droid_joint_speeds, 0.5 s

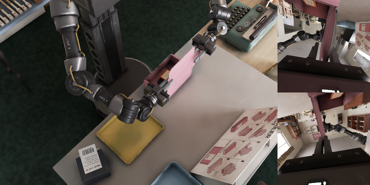R joints 48 33 -49 63 -66 47 15, 556 -139 170, -5 100 -8, -100 -5 0, 6. L joints 53 34 -79 81 -15 37 49, 551 32 169, 4 -100 -9, 100 4 0, 34. Torso joints 865. Camera 969 -687 1270, -38 32 -87, 72 69 -6

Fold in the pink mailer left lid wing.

[0.00, 0.00, 0.01, 0.01, 0.00, -0.01, 0.01, 1.00, -0.04, 0.17, 0.02, 0.12, -0.01, 0.06, -0.02, 0.37, 0.000]
